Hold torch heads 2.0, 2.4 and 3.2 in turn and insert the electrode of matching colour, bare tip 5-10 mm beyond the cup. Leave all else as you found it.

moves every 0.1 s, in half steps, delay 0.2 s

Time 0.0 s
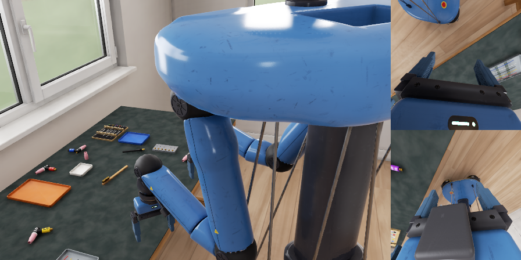C526 R504693549500600500591500541094e566646499 L466688460500600500409500459094e521653407

hold
R493492505505496503500
R482482515510492506500
R464466530522482510500
R445446547534474517500
R429432556541468526500
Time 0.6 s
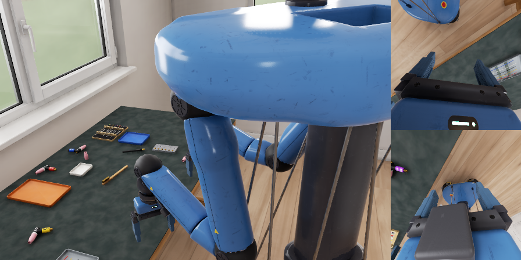C526 R500689552495600509588500548094e565645499 L466688460500600500409500459094e521653407

R421424561544464532500
R421424561542462536500
R424426555537464535500
R440438544529472530500
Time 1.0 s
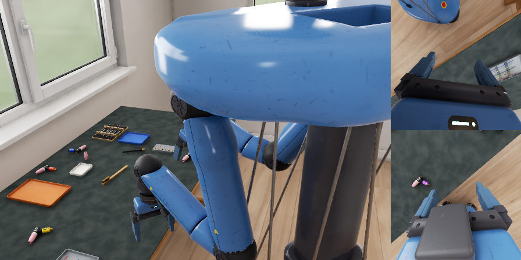C526 R484674565468589533572500569094e563644499 L466688460500600500409500459094e521653407

R460458530519482523500
R477476517511490513500
R490490506
R497498501501498503500
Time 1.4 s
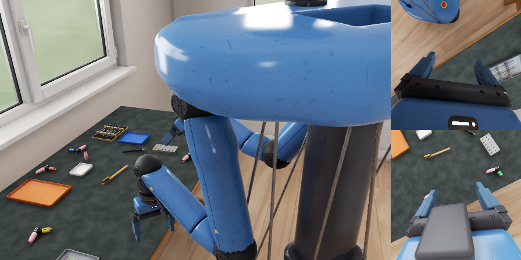C526 R474664572448576540561500579094e563644501 L466688460500600500409500459094e521653407

hold
R503500499
B500499501
B501495505
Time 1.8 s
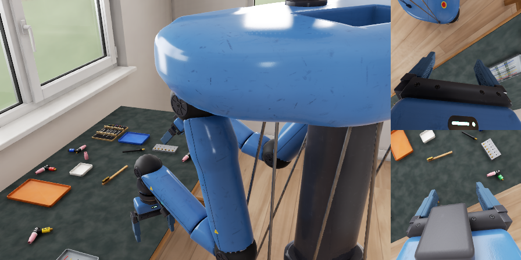C526 R473663572447575540560500580094e563644501 L466688460500600500409500459094e521653407

R500500500 B503490511
B504485516
B505480521
B507475526
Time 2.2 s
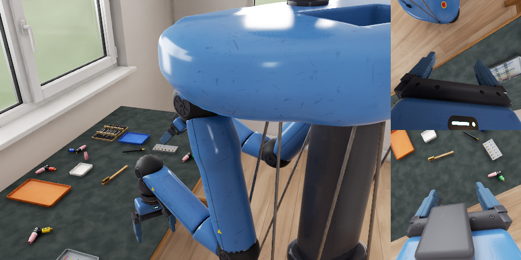C526 R472663572446575538558500582094e564644503 L468688460500600500410500456094e525653409

B509471532
B510466537
B511462541
B512458545
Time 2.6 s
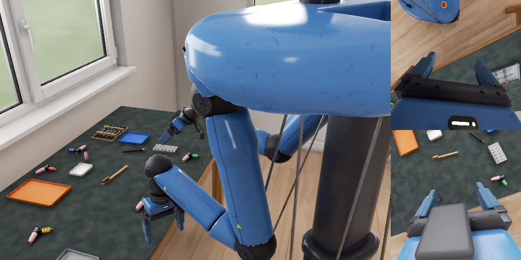C526 R469663572443575533550500587094e567644512 L476688460500600500415500448094e537653414

B514454550
B515451554
B517448557
B518444561
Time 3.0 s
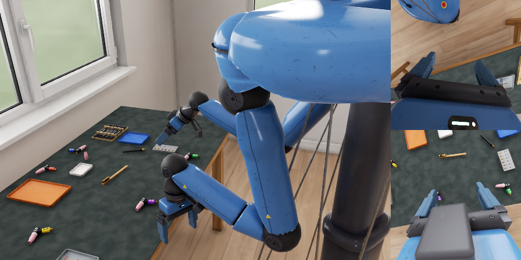C526 R464663571438575524536500593094e570644527 L488688461500600500424500436094e555653425

B519441564
B519439567
B521437569
B521435571
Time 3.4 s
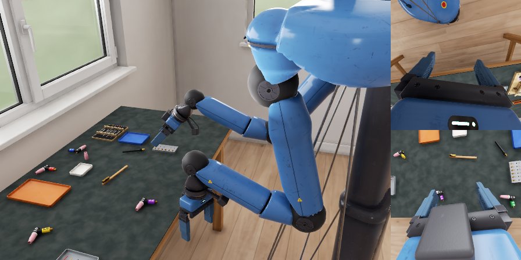C526 R458663568435575511517500599094e570644546 L502688465500600500438500422094e575653443

B522433574
B522432575
B523431576
B523430577
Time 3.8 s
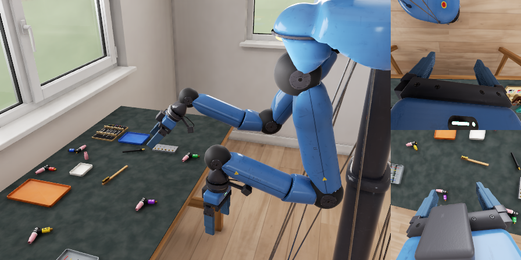C526 R452663564434575497495500600094e566644567 L518688474500600500456500410094e594653468

B523430577
B523430576
B523430576
B523431576
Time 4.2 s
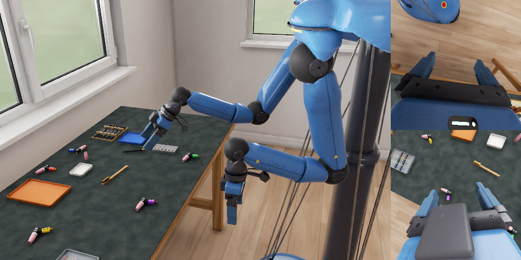C526 R446663559437575481472500596094e557644588 L532688486500600500479500402094e607653499

B523433574
B522434573
B521435571
B520437568
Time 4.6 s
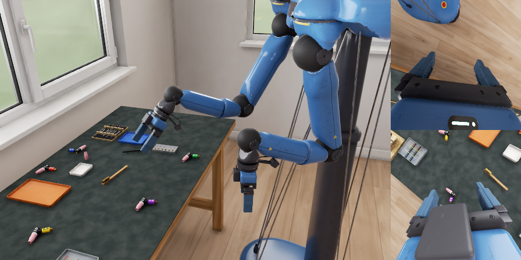C526 R442663552443575467451500587094e543644606 L542688501500600500501500400094e612653530

B519440566
B518443563
B517445560
B516448556
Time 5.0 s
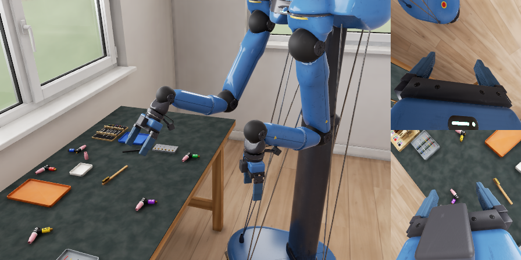C526 R440663546451575456434500575094e528644619 L548688516500600500522500402094e611653558

B515452553
B514456548
B512459544
B510463540
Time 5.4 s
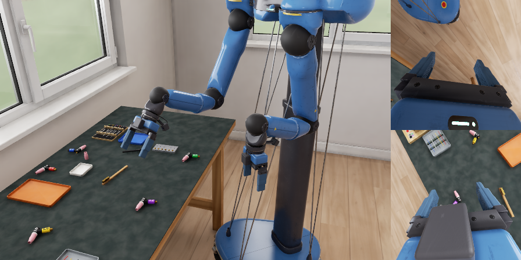C526 R438663540458575449423500563094e514644627 L550688528500600500537500407094e605653580

B509468535
B508473530
B506477525
B505482519
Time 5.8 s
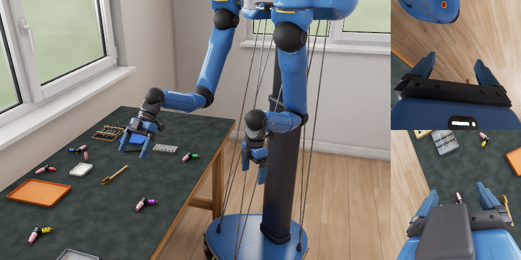C526 R438663537464575445416500554094e504644631 L551688537500600500547500412094e600653595

B504487514
B502492509
hold
hold
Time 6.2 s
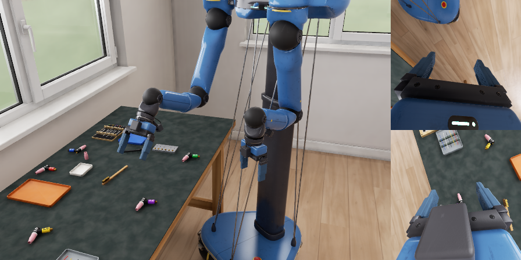C526 R438664535467575443414500551094e499644632 L551688540500600500551500414094e597653601

hold
hold
hold
hold
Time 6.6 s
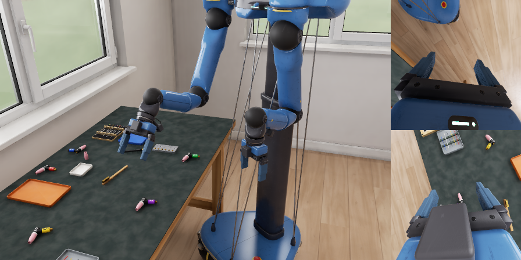C526 R439663534467575443414500550094e500644632 L551688540500600500551500414094e597653601

R493502519503500499500 L486500517500514500497
R486506540504498500493 L470500536499532502491
R476510569507498500500 L451500562498554503500
R467512594510498499488 L432502581499572506484
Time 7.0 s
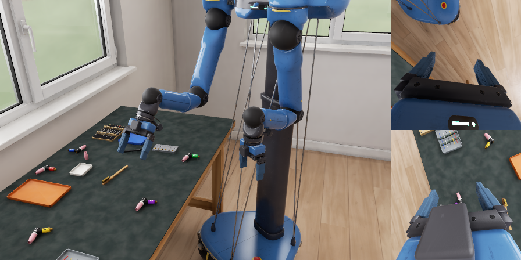C526 R437664539467576444413499550094e499645634 L548688544500600500541500409093e600652600

R461516607513498498500 L423502594501582505500
R458518612514498499494 L420502599501584505493
R457518614515498497500 L416502602503586506500
R458520617515498497494 L415504603503590506492
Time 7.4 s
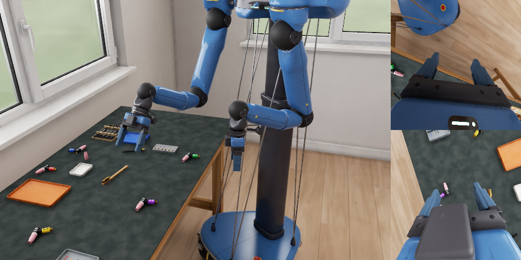C526 R429667561469581450413496548076e499649644 L532689563496600500484499401070e606653588

R457518618514498499500 L415502603504590505500
R456518620514498499495 L416502606506590506493
R456518620514498499500 L416500606507590504500
R457518618514498499494 L417500604508590502492
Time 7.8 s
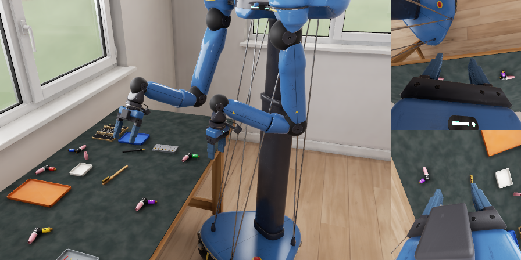C526 R420671587471586459412492546065e498651653 L514690585495600505426500433055e592656578

R457518618514498499500 L417500604508592502500
R457518618514500499495 L418502603508590502494
R457518618516500500500 L420502599506586501500
R457516618517498498494 L425500593507582500497
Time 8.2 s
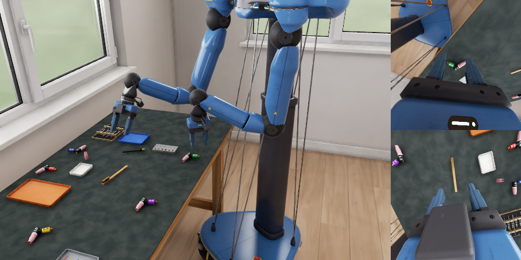C526 R410675613472590467411488544054e496651660 L496690608500599512400500495041e569656582

R457516618514500499500 L442498573507564500500
R456516620514500499495 L461498547504542500500
R457516618516500500500 L482498524502522501500
R458514617516500500494
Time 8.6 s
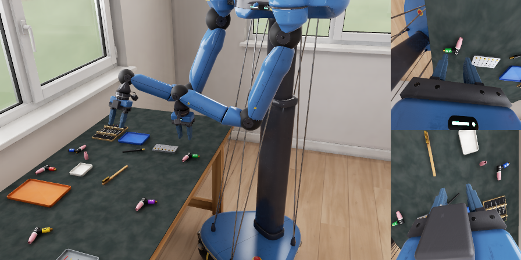C526 R401679639473594477410484541043e491650666 L483690624507599514409501542038e552652589

R457514618515500502500
R457516618515500502495 L499500497
R457516618514500499500
R456516620514500499494
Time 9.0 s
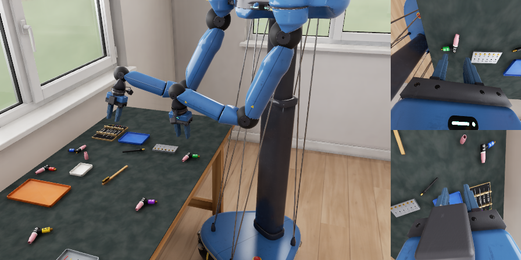C526 R391683665473595487410480539032e484647672 L482690625507599514411500545038e551651590

R456514620515500502500
R457514618515500502495
R457514618515500502500
R457514618515502502495
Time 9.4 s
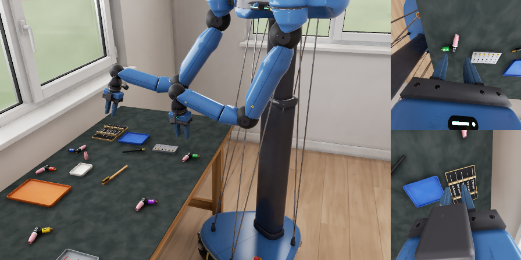C526 R381687692473596497410476536021e475642680 L482690625507599514411500545038e551651590

R458514612515502502500
R461512604513500501500
R470508580511500502500
R481504553508500502500
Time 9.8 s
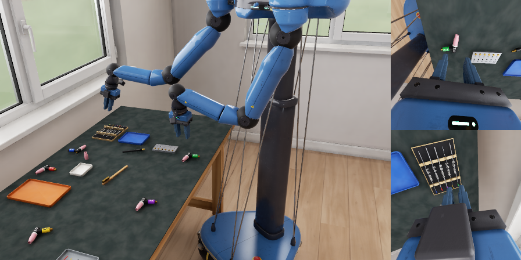C526 R373690716473596507410473534016e465632690 L482690625507599514411500545038e551651590

R490502525
R494496506502502501497
hold
hold
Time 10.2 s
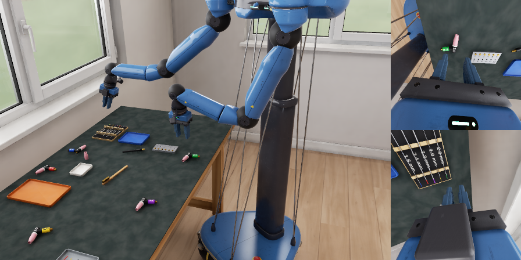C526 R370691724473596510410471533016e461627693 L482690625507599514411500545038e551651590

hold
hold
R502504501 L500502500
R502516501e502516501 L500514500e500516500
R501532498e500534500 L502532501e500534500
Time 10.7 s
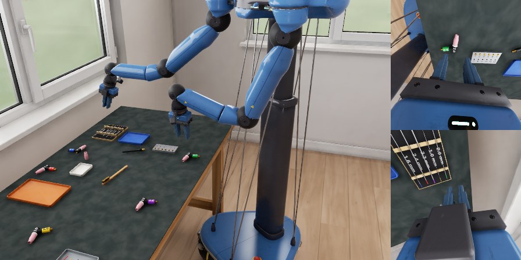C526 R370691724473596510410471534013e461627693 L482691625507599514411500545038e551651590

R501544498e500544500 L502546501e500544500
R498550499e500542500 L500552500e503544499
R499550502e500540500 L500548500e501542498
R500542500e500540500 L500542500e500540500
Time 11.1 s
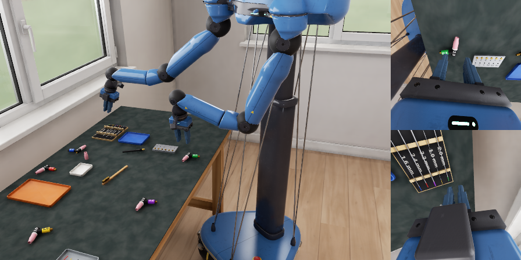C526 R370701724473596510410471534013e461636693 L482700625507599514411500545038e551660590

R500536500e500540500 L500536500e500540500
R500526500e503542499 L500526500e497540501
Re503528499 L500512500e497524501
hold
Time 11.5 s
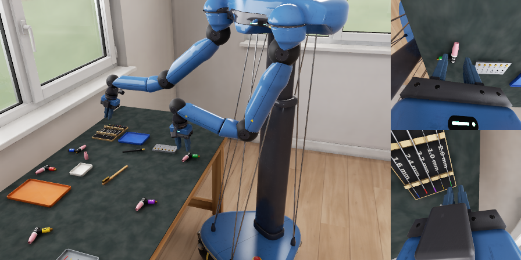C526 R370709724472596510410471534013e461645693 L482708625507599514411500545038e551669590

hold
R503502499
hold
L501502498
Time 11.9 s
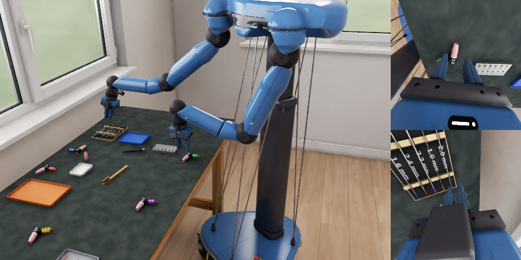C526 R370709724472596510410471534013e461646693 L482708625507599514411500545038e551669590

R500512500500498500500 L501510498
R503526499 L503520499
R503538499 L504534500
R502542501500498500500 L504544500502502501500
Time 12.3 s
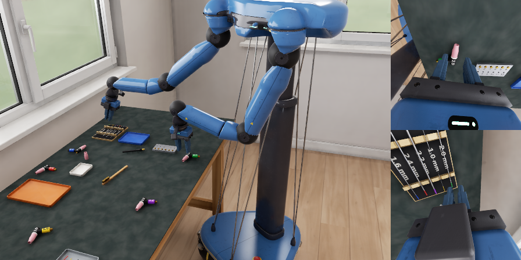C526 R370712724473596510410471533013e461646693 L482711625507599514411500545038e551670590

R502532501 L503544499
R500518500 L503538499
L503524499
L500512500
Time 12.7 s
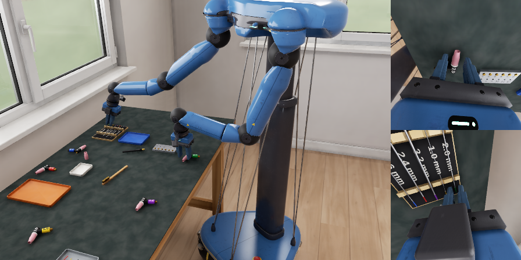C526 R370719724473596510410471532013e460644694 L483720625507599515411500546038e553671589

L500506500
hold
hold
R500500500500500500487 L500498500500500500462
